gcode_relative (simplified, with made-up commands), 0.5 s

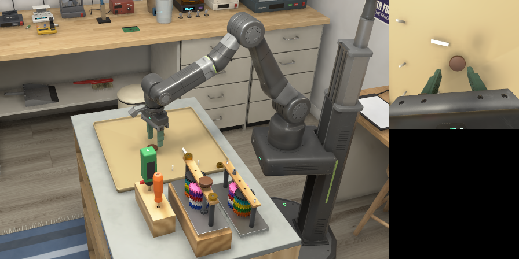R 592 129 61, 0 0 -100, 52 -86 -1, 54. Base. Camera 657 1629 1084, -12 -83 -55, -99 12 3

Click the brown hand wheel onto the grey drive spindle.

G91 G1 X9.6 Y-3.6 Z-4.2 A0.0 B0.2 C-1.6 S54.2
